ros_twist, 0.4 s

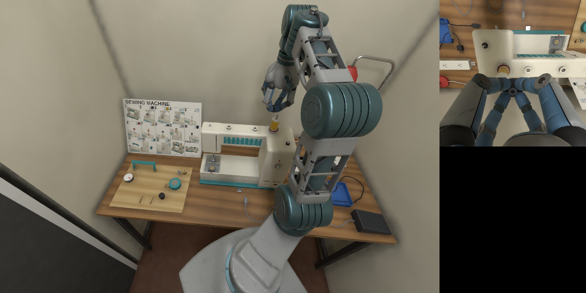R 433 -296 1141, 6 -2 -100, 97 24 5, 18, tips 0 -18 158, 18 0 158, 0 19 158, -19 0 159. Base. Head -26 47. Camera 12 129 1533, 61 -30 -74, -44 -90 0

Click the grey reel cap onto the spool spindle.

twist: {linear: {x: -0.007, y: -0.046, z: -0.050}, angular: {x: 0.04, y: 0.09, z: 0.00}}
gripper: {position: 0.003}
thumb: {thumb_x: 0.000, thumb_y: 0.000, thumb_z: 0.000}
index: {index_x: 0.000, index_y: 0.000, index_z: 0.000}
middle: {middle_x: 0.000, middle_y: 0.000, middle_z: 0.000}
ring: {ring_x: 0.000, ring_y: 0.000, ring_z: 0.000}
cmd_vel: {linear: {x: 0.000, y: 0.000}, angular: {z: 0.000}}
head: {pan: 0.00, tilt: 0.00}
